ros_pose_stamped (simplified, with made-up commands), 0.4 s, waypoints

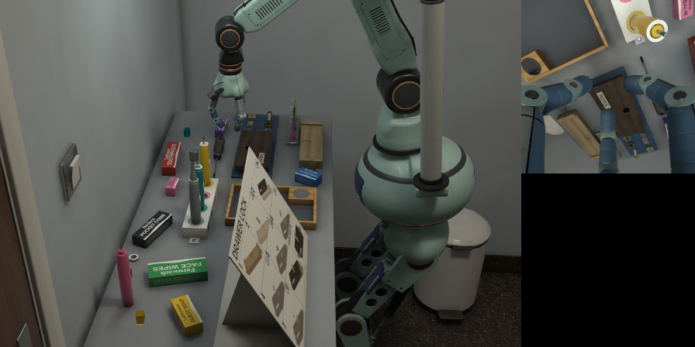R 430 66 220, -1 1 -100, 58 -82 -1, 38, tips 0 -27 147, 23 13 147, -24 14 147. Base. Camera 226 1716 1099, 6 -84 -53, -100 -8 0
pose: {position: {x: 0.4297, y: 0.0660, z: 0.2203}, orientation: {x: -0.953, y: -0.304, z: 0.001, w: 0.006}}
gripper: {position: 0.0381}
thumb: {thumb_x: 0.0000, thumb_y: -0.0272, thumb_z: 0.1466}
index: {index_x: 0.0232, index_y: 0.0132, index_z: 0.1468}
middle: {middle_x: -0.0236, middle_y: 0.0136, middle_z: 0.1468}
base: {forward: 0.0000, left: 0.0000, turn_left: 0.000}

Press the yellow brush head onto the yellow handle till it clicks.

pose: {position: {x: 0.3784, y: -0.0696, z: 0.1959}, orientation: {x: -0.997, y: -0.082, z: 0.006, w: 0.003}}
gripper: {position: 0.0379}
thumb: {thumb_x: 0.0000, thumb_y: -0.0273, thumb_z: 0.1466}
index: {index_x: 0.0229, index_y: 0.0136, index_z: 0.1469}
middle: {middle_x: -0.0231, middle_y: 0.0139, middle_z: 0.1471}
